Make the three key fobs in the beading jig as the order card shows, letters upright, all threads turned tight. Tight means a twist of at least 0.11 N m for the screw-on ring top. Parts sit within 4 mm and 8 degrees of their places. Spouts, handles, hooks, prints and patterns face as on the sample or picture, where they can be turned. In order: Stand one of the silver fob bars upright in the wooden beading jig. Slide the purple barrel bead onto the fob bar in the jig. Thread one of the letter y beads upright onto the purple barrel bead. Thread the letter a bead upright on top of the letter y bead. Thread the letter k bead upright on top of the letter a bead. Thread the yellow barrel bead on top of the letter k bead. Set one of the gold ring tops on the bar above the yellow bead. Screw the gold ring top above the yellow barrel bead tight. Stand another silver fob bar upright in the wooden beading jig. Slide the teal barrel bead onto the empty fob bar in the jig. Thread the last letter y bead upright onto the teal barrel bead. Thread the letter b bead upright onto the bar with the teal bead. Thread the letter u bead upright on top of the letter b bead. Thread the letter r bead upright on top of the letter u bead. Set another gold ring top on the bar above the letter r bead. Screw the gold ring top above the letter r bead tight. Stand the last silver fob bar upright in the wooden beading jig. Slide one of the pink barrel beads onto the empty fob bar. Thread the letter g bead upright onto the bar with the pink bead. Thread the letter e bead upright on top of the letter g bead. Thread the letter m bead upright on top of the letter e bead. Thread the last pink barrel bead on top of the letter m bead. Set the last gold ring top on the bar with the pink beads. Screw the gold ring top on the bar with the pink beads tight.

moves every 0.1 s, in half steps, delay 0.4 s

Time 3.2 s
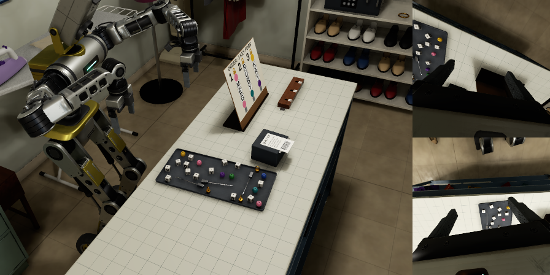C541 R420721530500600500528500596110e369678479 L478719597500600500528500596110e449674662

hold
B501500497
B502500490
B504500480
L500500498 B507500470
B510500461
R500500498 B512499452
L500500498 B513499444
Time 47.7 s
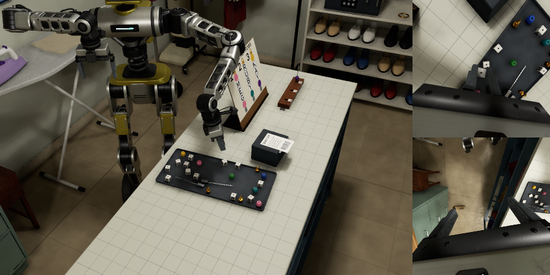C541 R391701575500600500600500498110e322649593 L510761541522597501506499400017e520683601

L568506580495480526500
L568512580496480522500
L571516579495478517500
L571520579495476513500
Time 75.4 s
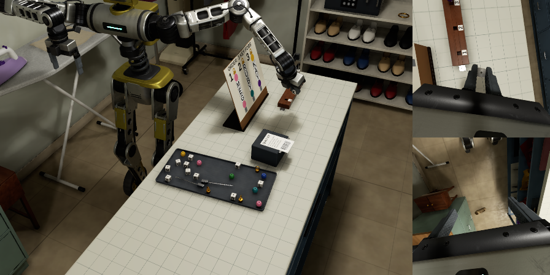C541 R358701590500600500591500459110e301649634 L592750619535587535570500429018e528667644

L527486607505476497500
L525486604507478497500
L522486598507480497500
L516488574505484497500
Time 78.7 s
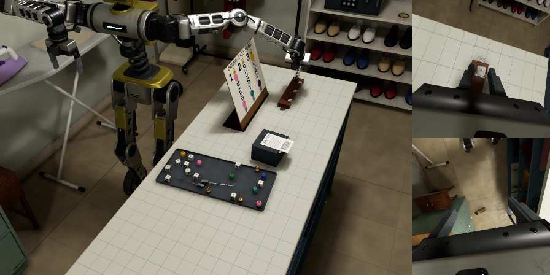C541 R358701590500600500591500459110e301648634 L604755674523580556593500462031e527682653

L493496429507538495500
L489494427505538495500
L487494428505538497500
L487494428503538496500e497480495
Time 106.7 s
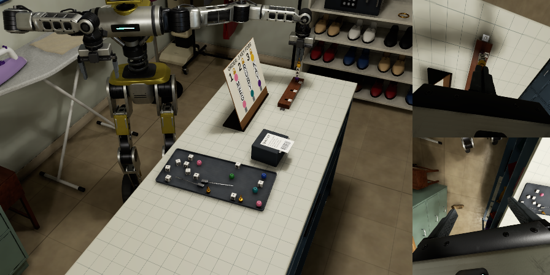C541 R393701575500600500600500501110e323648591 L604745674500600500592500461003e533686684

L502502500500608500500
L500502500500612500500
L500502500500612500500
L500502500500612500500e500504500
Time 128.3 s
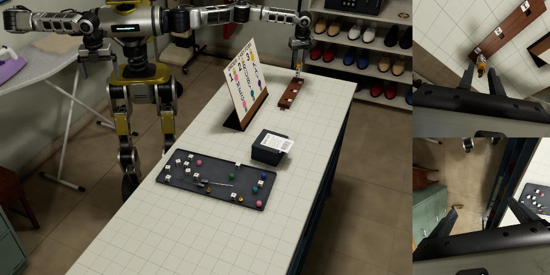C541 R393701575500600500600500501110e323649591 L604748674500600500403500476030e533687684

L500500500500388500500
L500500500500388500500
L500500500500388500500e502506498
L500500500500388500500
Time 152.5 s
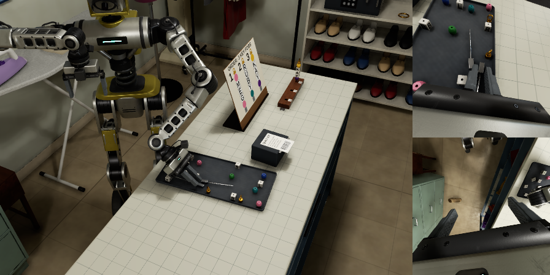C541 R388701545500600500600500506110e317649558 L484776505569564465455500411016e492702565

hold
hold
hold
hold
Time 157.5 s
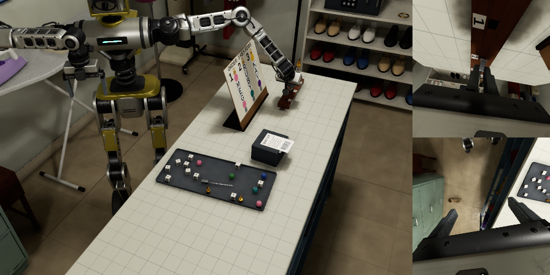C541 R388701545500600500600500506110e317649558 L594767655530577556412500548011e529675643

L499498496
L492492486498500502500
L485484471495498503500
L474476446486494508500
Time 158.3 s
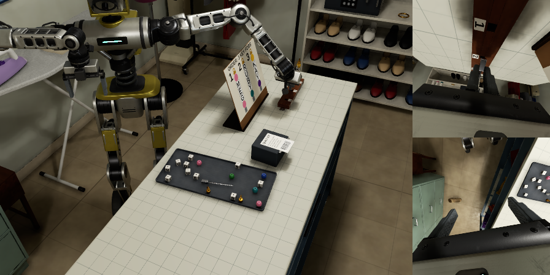C541 R388701545500600500600500506110e317649558 L592764650529579554412500547011e528674645

L451518395467488514500e503512493
L451528395467488514500e507516483
L454534398467490514500e505518483
L456534400465492512500
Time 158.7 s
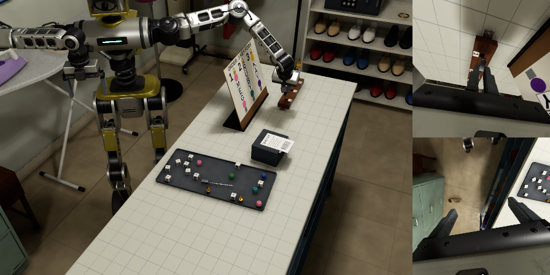C541 R388701545500600500600500506110e317649558 L583761630517591537409500541011e527672649

L459532407465492512500
L461528415465494512500
L465524424468494510500
L474514442474496507500
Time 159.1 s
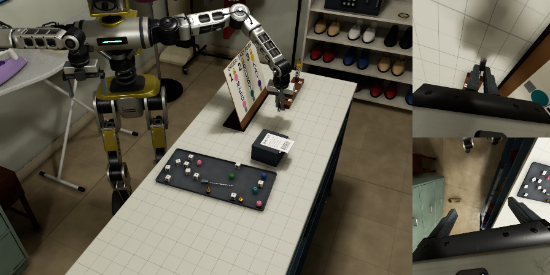C541 R388701545500600500600500506110e317649558 L572767608505599515406500533011e528675646

L484508464483498505500
L493504484
hold
hold
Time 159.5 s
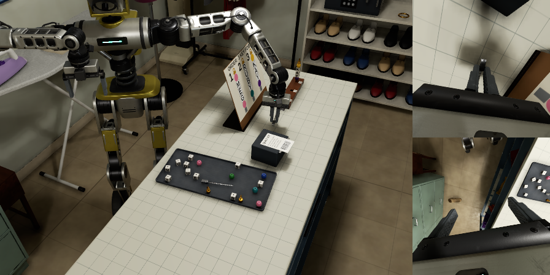C541 R388701545500600500600500506110e317649558 L564773590497599490404500528011e529678643

hold
L500512500
L500524500
L500526502
L502522502
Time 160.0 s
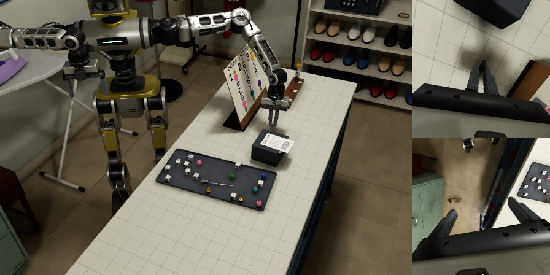C541 R388701545500600500600500506110e317649558 L563773586496599485404500528011e529678642

hold
L500504500
hold
hold
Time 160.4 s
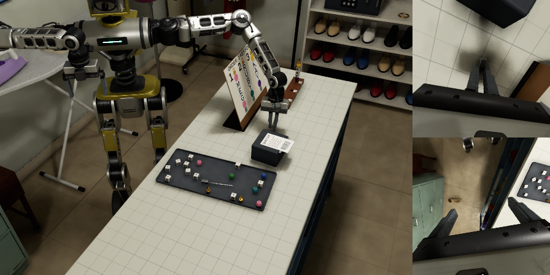C541 R388701545500600500600500506110e317649558 L563777586496599485404500528011e530679640

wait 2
Le501496496
Re502496500 Le502490490
hold
Re500502500 Le502490490
hold
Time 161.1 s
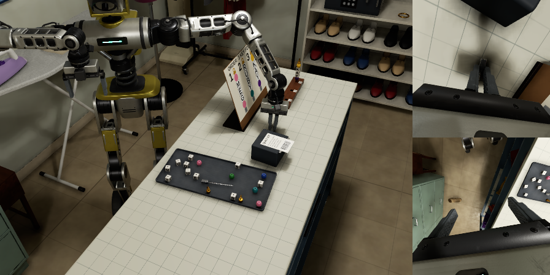C541 R388701545500600500600500506110e317649558 L563779587496599485404500528011e530679639

Re500500500 Le500490488
hold
Le500492490
hold
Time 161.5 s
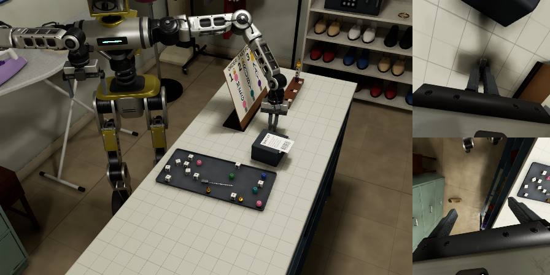C541 R388701545500600500600500506110e317648558 L563779587496599485404500528011e530677637

Re500498502 Le500490488
hold
Le501492486
hold
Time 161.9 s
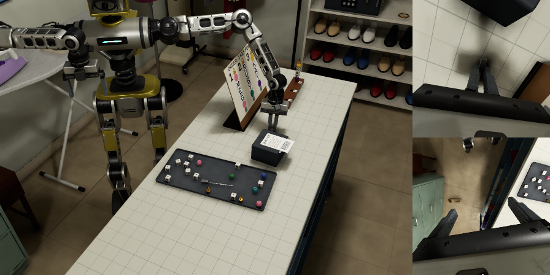C541 R388701545500600500600500506110e317648558 L563779586496599485404500528011e530676635

Le500492488
hold
Le500492488
Le501492486
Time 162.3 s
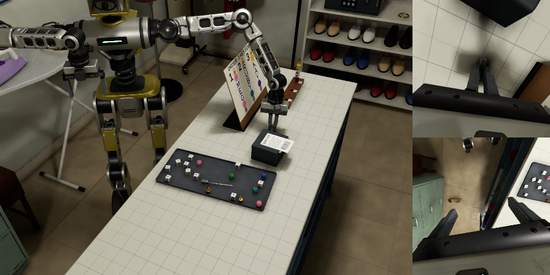C541 R388701545500600500600500506110e317648558 L563779586496599485404500528011e530674632

Le499488484
hold
Le500494488
hold
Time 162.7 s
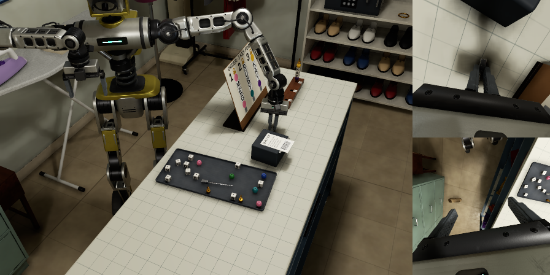C541 R388701545500600500600500506110e317648558 L563779586496599485404500528011e530672630

hold
hold
hold
L500500500500500500513
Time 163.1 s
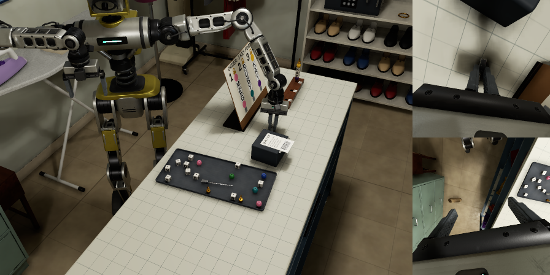C541 R388701545500600500600500506110e317648558 L563779587496599485404500528011e530671627

hold
hold
hold
L500496500498500502500
L500484500
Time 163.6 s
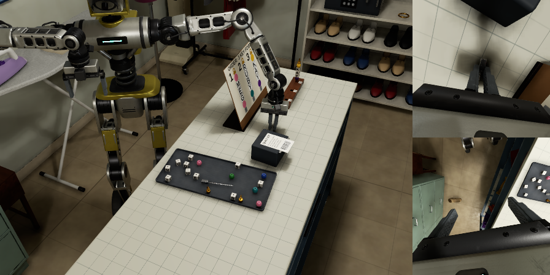C541 R388701545500600500600500506110e317648558 L563779587496599485404500528015e530670627

L500476500491500502500
L498480498483500505500
L501486496472500507500
L500492498468500510500
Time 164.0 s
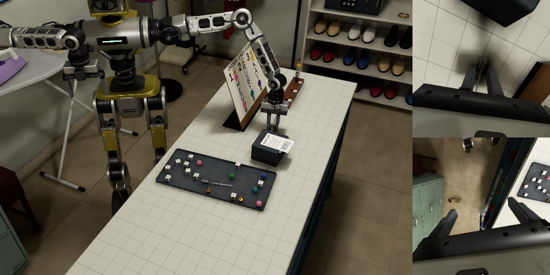C541 R388701545500600500600500506110e317648558 L563779587495599484404500528024e530670627

L502494498465500512500
L501494496463502511500
L501492496463500511500
L502492498463500511500
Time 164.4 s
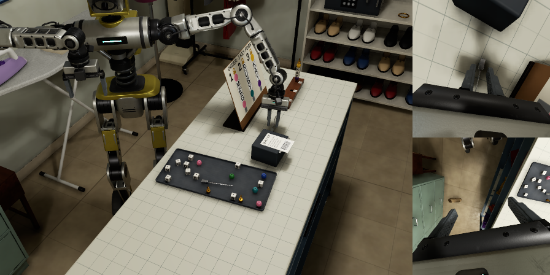C541 R388701545500600500600500506110e317648558 L563774586492596472404500528024e530667630

L502492498468500508500
L502494498477500506500
L500496498485500503500
hold
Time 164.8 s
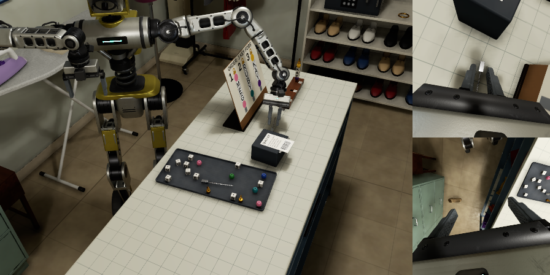C541 R388701545500600500600500506110e317648558 L563773586484584448404499528024e530671634

hold
L496514499
L492530499500502500500
L492536499
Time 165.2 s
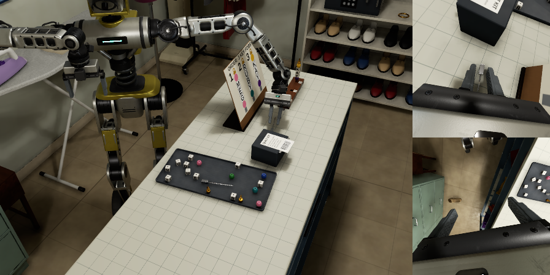C541 R388701545500600500600500506110e317648558 L564772586480572434404500528024e530676633

L496532501
L500520502
hold
hold
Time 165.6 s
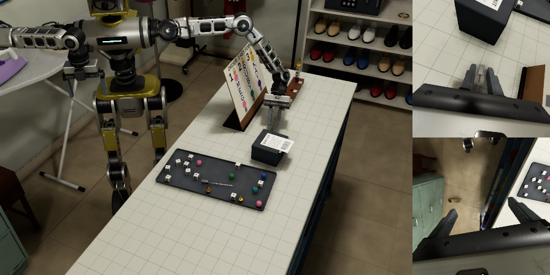C541 R388701545500600500600500506110e317648558 L563775585480572433404500529024e531678632

L500500500500500500476
hold
hold
hold
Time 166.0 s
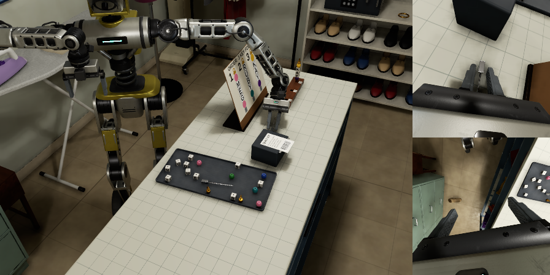C541 R388701545500600500600500506110e317648558 L563779585480572433404500529024e531682631

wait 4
L500484500
L500468500
L505458507506500499500
L507460518513502498500
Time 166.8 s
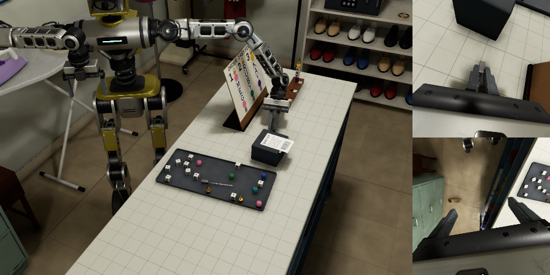C541 R388701545500600500600500506110e317648558 L563779585480572433404500529011e531682631

L514476533520504494500
L520496546528504491500
L525504552532504490500
L526506554535504488500
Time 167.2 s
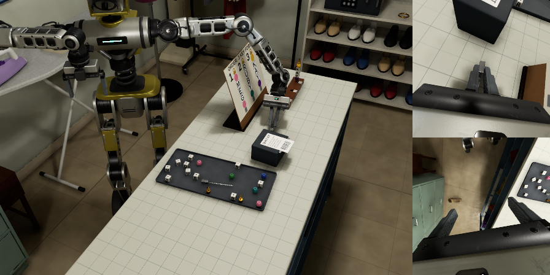C541 R388701545500600500600500506110e317648558 L563774586480573435404500529011e531677633

L526504556535506488500
L526502556533506488500
L526502556533504488500
L526502556533504488500
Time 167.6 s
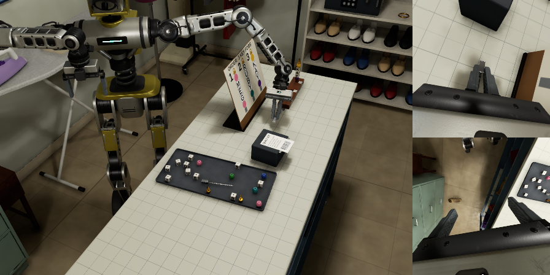C541 R388701545500600500600500506110e317648558 L567771595483585450405500532011e530670635

L526502556533504486500
L526500556533506486500
L524500555533506486500
L524498555533504486500
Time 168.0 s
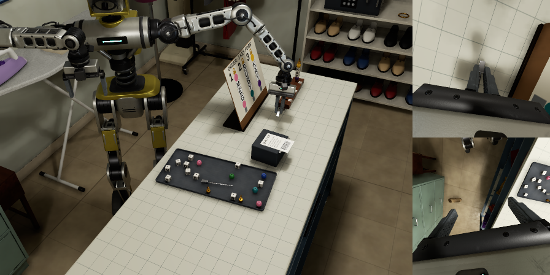C541 R388701545500600500600500506110e317648558 L572772607490596474406500535011e530667633

L524496555533504486500
L526494554533504486500
L526494554534506484500
L527494560534506484500
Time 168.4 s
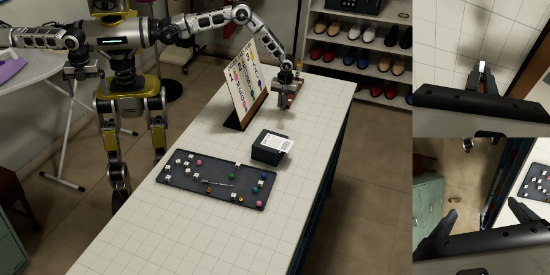C541 R388701545500600500600500506110e317648558 L578772619499600499408500539011e529665630

L525498560534504484500
L526494558534504484500
L526492556534504484500
L526490554532504484500
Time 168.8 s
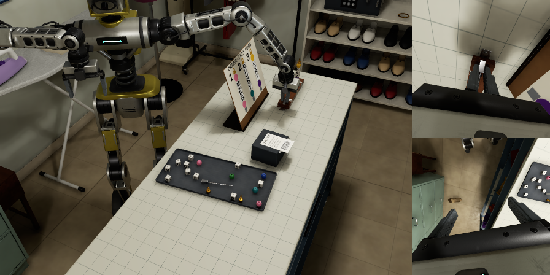C541 R388701545500600500600500506110e317648558 L583770630511597523409500542011e529664626

L524490553530506483500
L523490549529504485500
L518492536523502488500
L512494523514502492500
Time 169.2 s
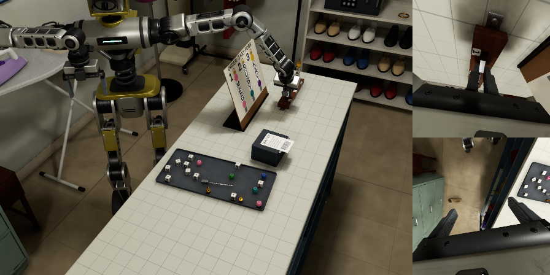C541 R388701545500600500600500506110e317648558 L589769643523586546411500545011e530667622

L506496511
L502498502502502498500
hold
L500500498500500500500
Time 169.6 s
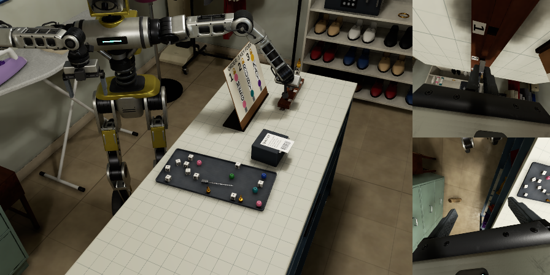C541 R388701545500600500600500506110e317648558 L594767653532572561412500547011e530672621

L500500500
hold
L498502500504500499500
L500506500507500497500
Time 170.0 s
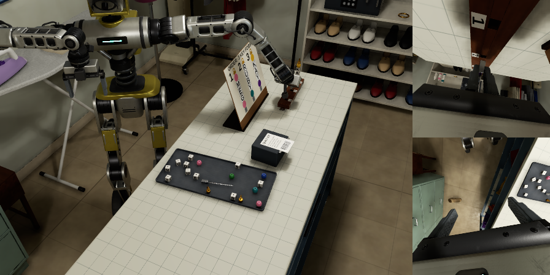C541 R388701545500600500600500506110e317648558 L594767655535570563412500548011e530672621

L500508502511500494500
L500510502514500492500
L502508500512500492500
L502504502509500494500
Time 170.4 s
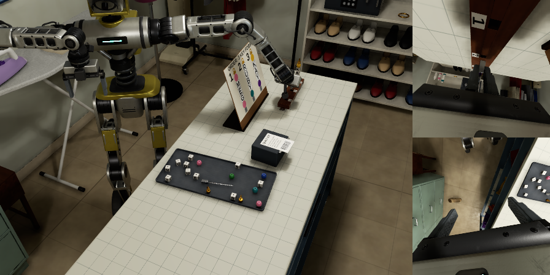C541 R388701545500600500600500506110e317648558 L594767655535569564412500548011e530673621

hold
hold
hold
L500502500
